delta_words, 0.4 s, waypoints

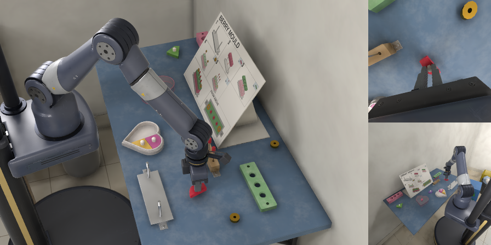R 9 1218 965, -1 100 0, 14 1 -99, 13. Base. Camera 2063, -2 70 71, 100 3 0

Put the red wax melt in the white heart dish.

R left 27 up 31 away 45 ccw 30 close 13 B500500500
